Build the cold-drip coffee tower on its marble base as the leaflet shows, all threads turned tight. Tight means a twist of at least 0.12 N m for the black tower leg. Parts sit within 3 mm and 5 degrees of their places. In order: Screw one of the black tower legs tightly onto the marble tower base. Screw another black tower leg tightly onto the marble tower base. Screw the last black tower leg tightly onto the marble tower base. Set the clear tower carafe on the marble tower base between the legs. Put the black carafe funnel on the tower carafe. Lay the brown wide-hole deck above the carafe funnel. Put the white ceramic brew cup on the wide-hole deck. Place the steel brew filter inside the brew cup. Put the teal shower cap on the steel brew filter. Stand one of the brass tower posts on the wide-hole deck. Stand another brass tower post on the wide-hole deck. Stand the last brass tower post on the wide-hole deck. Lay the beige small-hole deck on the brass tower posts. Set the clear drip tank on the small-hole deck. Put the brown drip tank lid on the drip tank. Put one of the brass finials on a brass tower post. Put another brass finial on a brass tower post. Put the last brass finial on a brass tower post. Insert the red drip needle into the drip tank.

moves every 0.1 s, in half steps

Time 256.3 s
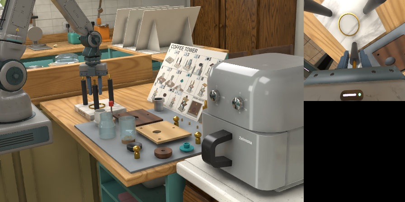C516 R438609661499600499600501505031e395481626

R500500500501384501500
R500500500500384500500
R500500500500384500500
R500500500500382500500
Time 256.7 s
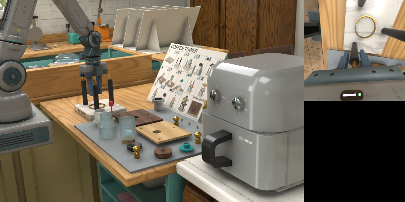C516 R438609661499600499565501576031e398481623

R500500500501382501500
R500500500501390501485
R500500500500426500500
R500500500500472500500
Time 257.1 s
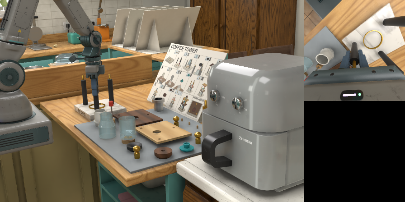C516 R438609661499600499499501600021e401481620

R500500500500534500500
R500500500500586500494
R500500500500614500500
R500500500500618500500
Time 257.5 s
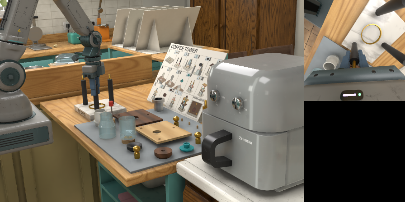C516 R438609661499600500543501590021e399481622

R500500500499618499500e482498522
R500500500499618499500
R500500500499618499500
R500500500499618499500
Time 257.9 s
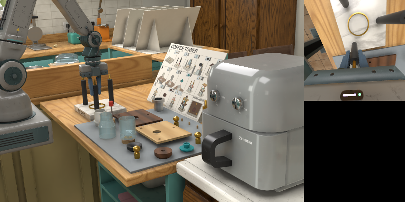C516 R438609661499600500595501530021e396481625

R500500500500618500500
R500500500499618501500
R500500500499618501500
R499500499499620501500
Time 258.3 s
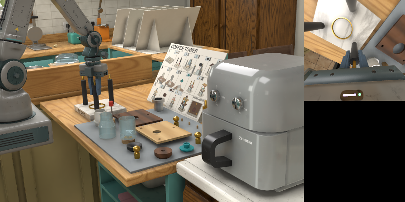C516 R438609661499600500587501451021e394481628

R500500500499620501500e481504523
R499500499499618501500
R499500499499618501500
R499500499499618501500
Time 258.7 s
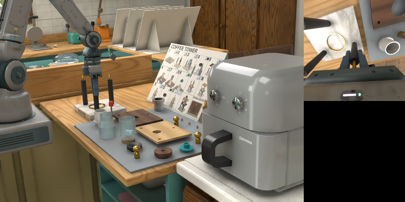C516 R438609661499600500522500403021e390482632

R499500499499618501500
R499500499499618501500
R499502499499618501500
R499502499499618501500
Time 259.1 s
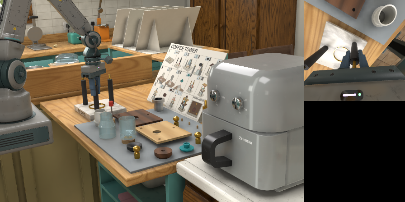C516 R438609661499600500444499417021e387483636

R499502499499618501500e478510534
R499502499499618501500
R499502499499618501500
R499502499499618501500
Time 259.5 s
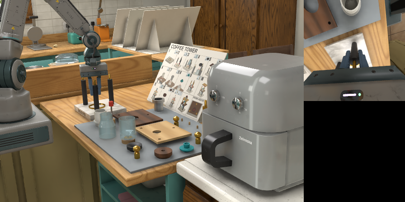C516 R438609661499600500401499485021e382484642

R499502499497620503500
R499502499497612503500
R499502499499572501500
R499502499499530501500
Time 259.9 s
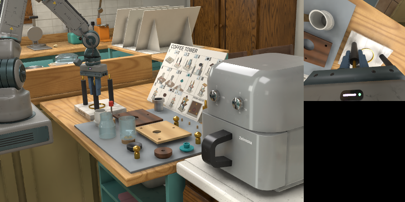C516 R438609661499600500415499553021e378487648

hold
hold
R499502499499494501510
R499502499499484501500
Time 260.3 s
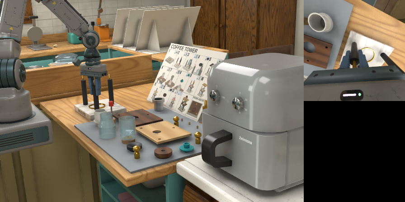C516 R438609661499600500417499555031e378487648

R500500500499448501500
R501500501501410501500
R501498499501386501500
R500500497500382500500
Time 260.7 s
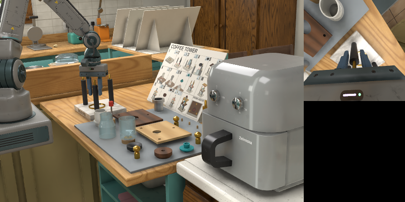C516 R438609661498600500400498506031e382485644

R500498500500384500500
R499500501501384501500
R501500501501384501500
R501500499503384500500
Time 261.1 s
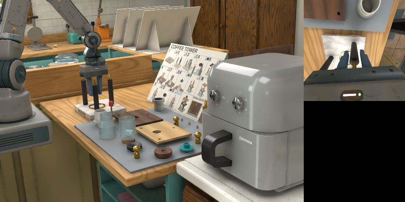C516 R438609661498600499427498431031e386483638

R500498500501384499500
R499498499500382500500
R500500500500382500500
R500500500501384501500
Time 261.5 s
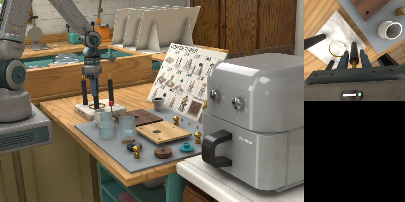C516 R438609661499600499500499400031e390482633

R500500500501384501500
R500498500500384500500
R500500500500384500500e510498490
R500500500500384500500
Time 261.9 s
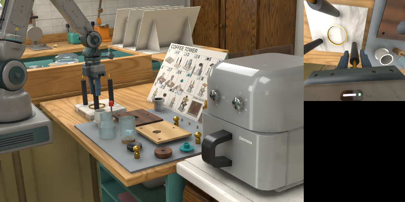C516 R438609661499600499572500431031e393481629

R500500500500382500500
R501500499500382500500
R501500499500384500500
R500500500501384501500
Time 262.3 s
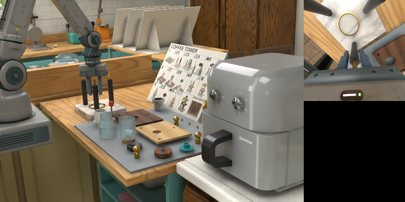C516 R438609661499600499600501505031e396481626

R500500500501384501500
R500500500500384500500
R500500500500384500500
R500500500500382500500
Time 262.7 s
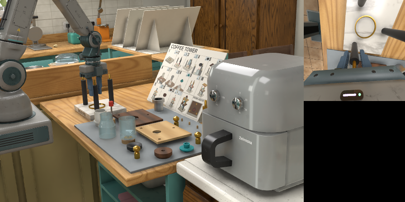C516 R437609661499600499565501576031e399481623

R500500500501382501500
R500500500501390501483
R500500500500426500500
R500500500500472500500
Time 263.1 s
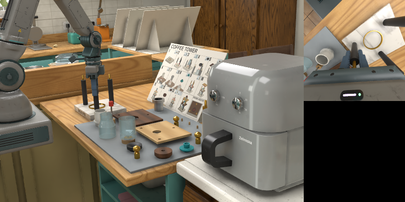C516 R437609661499600500499500600021e401481620

R500500500500534500500
R500500500500586500492
R500500500499614499500e481500520
R500500500499618499500
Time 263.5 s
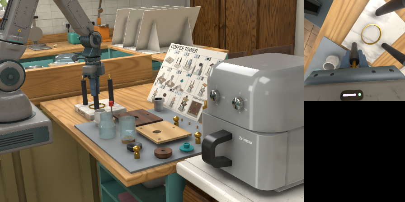C516 R437609661498600500543501590021e400481622

R500500500499618499500
R501500499499618499500
R501500499499618499500
R501500499499618499500
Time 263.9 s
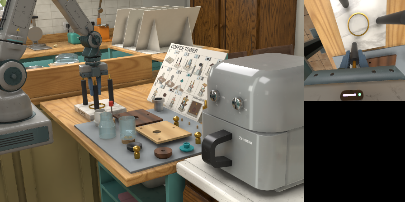C516 R438609661499600500595501530021e397481625

R501500499497618500500
R499500499497618500500
R499500499497618500500e481502523
R499500499499618501500
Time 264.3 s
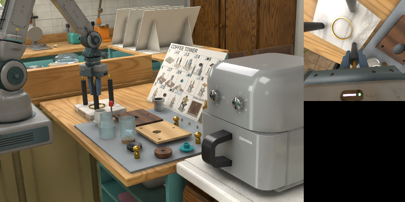C516 R438609661499600500587501450021e394481628

R499500499499618501500
R499500499499620501500
R499500499499620501500
R499500499499618501500
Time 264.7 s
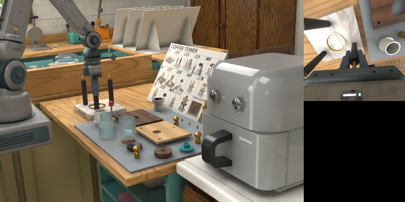C516 R438609661500600500522500403021e391482632

R499500499499618501500
R497500500499618501500e481506529
R497500500499618501500
R497500500499618501500
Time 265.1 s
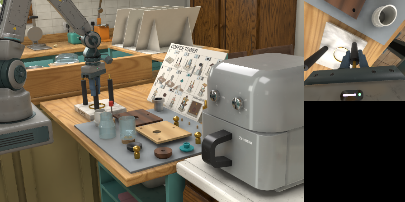C516 R438609661500600499444499417021e387483637

R497502500500618503500
R497502500500618503500
R497502500499618501500
R497502500499618501500e474516539
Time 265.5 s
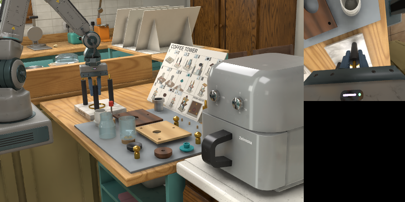C516 R438609661499600499401499485021e383484642

R499502501499618501500
R499502501499612501500
R499502501499574501500
hold
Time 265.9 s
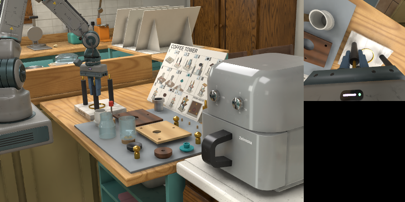C516 R438609661500600500415500553022e378487649

R499502499500506503500
hold
hold
R499502499500500503513
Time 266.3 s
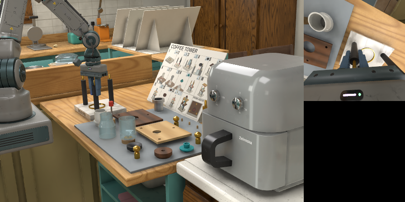C516 R438609661499600500416500555021e378488649

hold
R500500500
R500498500500500500500
R500488500
